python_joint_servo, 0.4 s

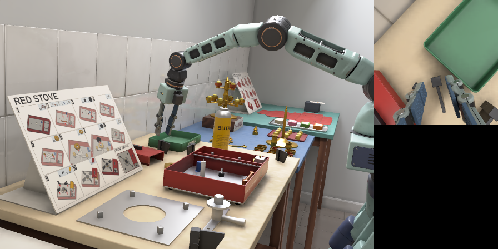R joints -10 63 -23 54 15 51 26, 761 -39 911, 24 -14 -96, -53 -85 -1, 36. Torso joints 385. Base. Camera 110 1331 1236, 37 -91 -19, -92 -39 8
arm.servo_j([-0.174, 1.107, -0.395, 0.944, 0.261, 0.887, 0.448])
arm.gripper.move(0.036)
torso.move(0.385)
base.move(0.000, 0.000, 0.000)

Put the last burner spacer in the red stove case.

arm.servo_j([-0.169, 1.121, -0.391, 0.937, 0.263, 0.883, 0.448])
